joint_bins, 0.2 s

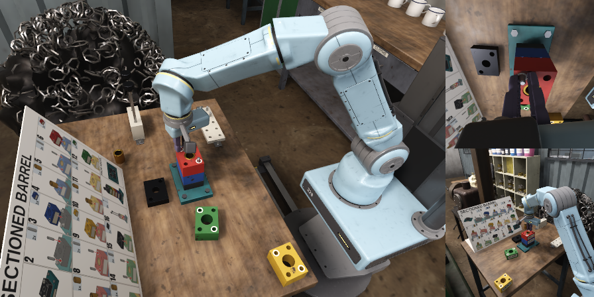R joints 7 32 -15 86 -12 74 32, 589 -158 126, 1 0 -100, -97 -24 -1, 10. Torso joints 398. Base. Camera 702 363 667, -29 -64 -72, -93 35 7

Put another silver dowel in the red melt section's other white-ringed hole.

128 128 128 128 128 128 128 76 128 128 128 128
